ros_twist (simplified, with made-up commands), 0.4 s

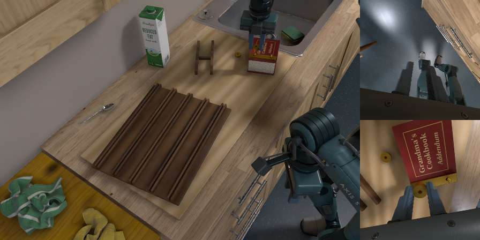R 384 -354 118, 0 0 -100, -95 31 0, 24. L 400 250 205, 1 0 -100, -1 -100 0, 24. Base. Camera 580 609 878, 7 -65 -76, -100 0 -8

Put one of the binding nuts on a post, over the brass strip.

right_twist: {linear: {x: 0.003, y: 0.009, z: -0.027}, angular: {x: 0.01, y: -0.01, z: 0.00}}
right_gripper: {position: 0.014}
left_twist: {linear: {x: 0.000, y: 0.000, z: 0.000}, angular: {x: 0.00, y: 0.00, z: 0.00}}
left_gripper: {position: 0.024}
cmd_vel: {linear: {x: 0.000, y: 0.000}, angular: {z: 0.000}}
